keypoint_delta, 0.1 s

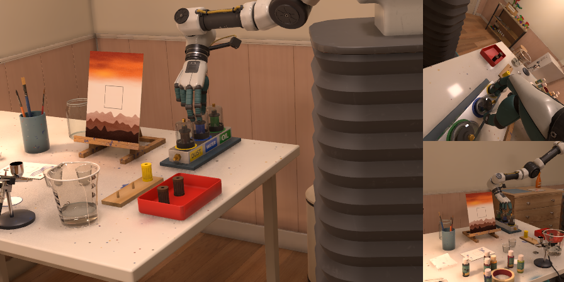R -63 497 1774, 0 100 0, -27 0 -96, 48, tips 15 15 124, 24 78 126, 6 78 125, -10 40 66, -21 39 59. Base. Camera 1338, -2 31 95, 100 6 0

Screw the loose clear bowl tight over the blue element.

R500500500499500496500500505t500503500i500497500m500498500r500500500l500500500 B500500500
